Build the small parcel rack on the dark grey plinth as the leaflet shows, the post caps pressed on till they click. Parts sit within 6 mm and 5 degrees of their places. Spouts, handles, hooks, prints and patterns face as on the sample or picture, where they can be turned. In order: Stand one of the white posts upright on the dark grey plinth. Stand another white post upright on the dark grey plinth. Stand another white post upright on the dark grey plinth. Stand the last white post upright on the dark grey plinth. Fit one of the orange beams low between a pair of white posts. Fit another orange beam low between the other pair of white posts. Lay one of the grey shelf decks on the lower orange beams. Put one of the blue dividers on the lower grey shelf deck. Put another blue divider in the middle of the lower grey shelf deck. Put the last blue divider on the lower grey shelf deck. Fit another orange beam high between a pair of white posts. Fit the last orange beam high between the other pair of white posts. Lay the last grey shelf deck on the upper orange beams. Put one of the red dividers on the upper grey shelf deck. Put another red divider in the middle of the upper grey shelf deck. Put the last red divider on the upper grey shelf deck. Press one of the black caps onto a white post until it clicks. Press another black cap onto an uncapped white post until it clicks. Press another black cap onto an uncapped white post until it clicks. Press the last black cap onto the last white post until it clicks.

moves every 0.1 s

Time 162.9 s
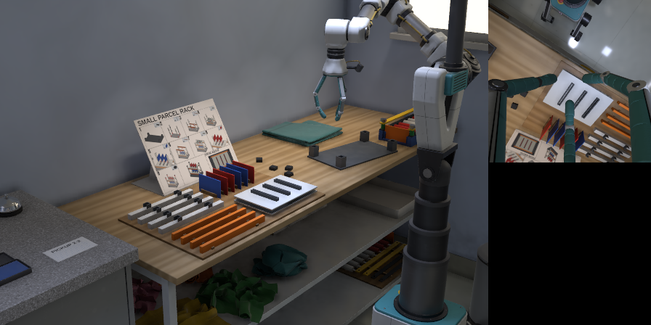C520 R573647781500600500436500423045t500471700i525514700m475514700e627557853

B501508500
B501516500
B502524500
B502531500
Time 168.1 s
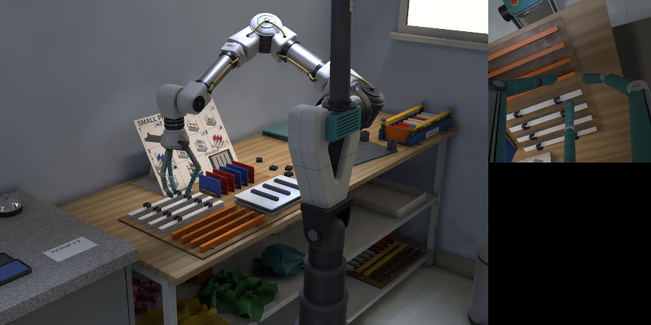C520 R444683697500600500400500510045t500471700i525514700m475514700e512570744

R481533523500524501500
R481534522501524500500
R481535522501524500500
R481538522501525500500
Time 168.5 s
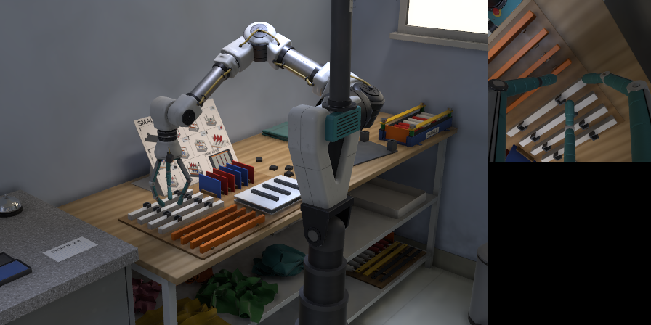C520 R437695706501600500407501537045t500471700i525514700m475514700e508578744

R482539522500525501500e486526497
R483542521500523501500e485529496
R485543519501520501500e486529495
R489538512501514501500e488528496
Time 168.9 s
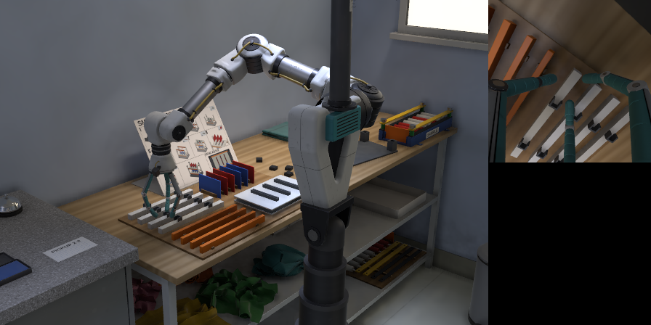C520 R432707712501600500419501559045t500471700i525514700m475514700e503587743

R494529507e492520497
R498516502e496512499
hold
hold
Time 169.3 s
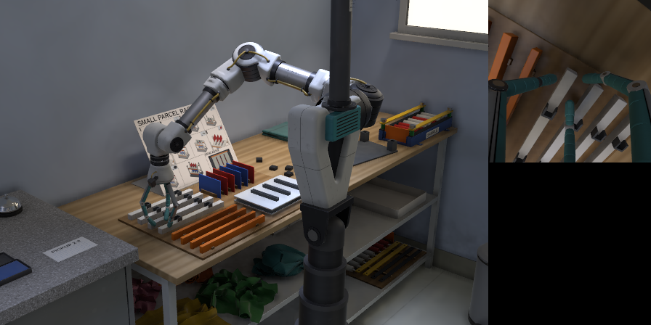C520 R430717715500600500425500566045t500471700i525514700m475514700e501592742

R500499498500500500500
hold
R500499498
R501500499
R502501499
R502503500
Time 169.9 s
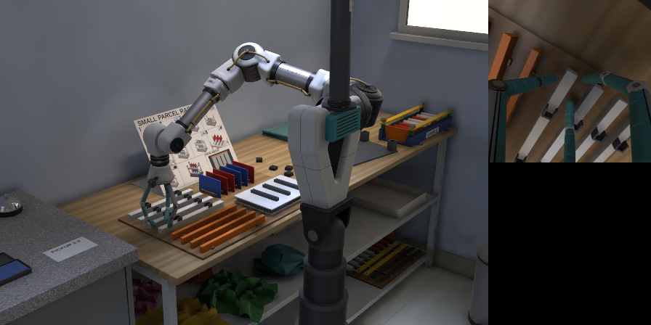C520 R430717715500600500425500566045t500471700i525514700m475514700e501592742

R502504499
R501505499
R500505499
R500506499
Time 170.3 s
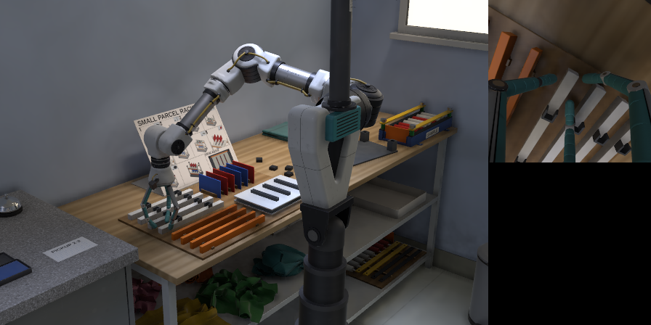C520 R430719715500600500425500566045t500471700i525514700m475514700e501593742

R500506499
R501506499
R500505499e499511503
R500504499e501513506
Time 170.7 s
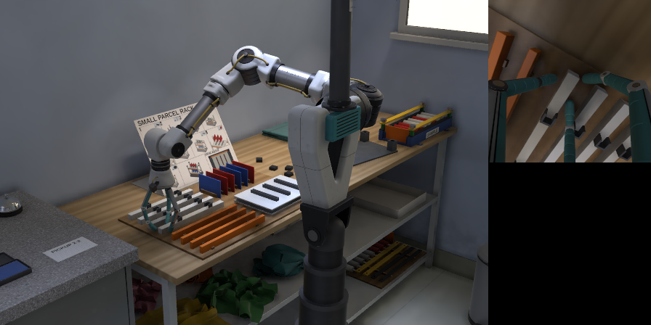C520 R430721715500600500425500566045t500471700i525514700m475514700e501595742

R500503499e501514507
Re502512507
R501501498
hold
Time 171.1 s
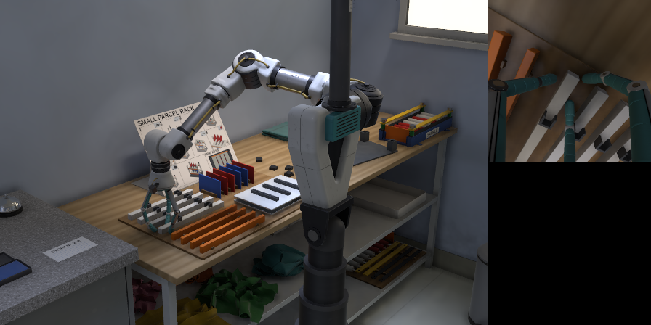C520 R430722715500600500425500566045t500471700i525514700m475514700e501598744

hold
hold
Rt500505500i495497500m505497500
hold
Rt500505500i495497500m505497500
